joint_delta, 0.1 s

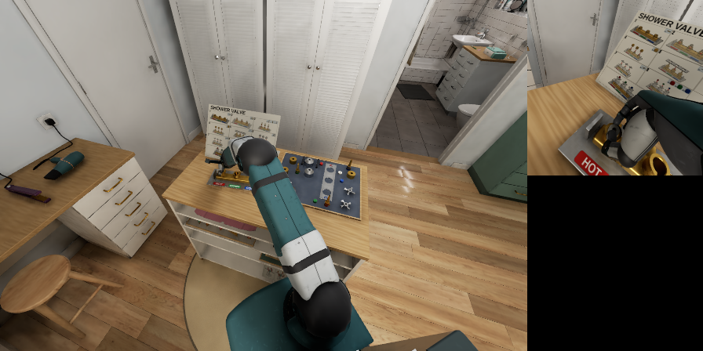R joints -4 58 76 5 35, 768 86 52, 13 35 -93, 92 -39 -2, 6, tips 18 31 107, 18 60 108, 6 43 67. Torso joints 659. Base. Head -21 46. Camera -10 144 774, 66 -25 -71, -37 -93 -1

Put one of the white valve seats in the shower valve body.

R500500500500500502t500498500i500502500m500500500 B500500500
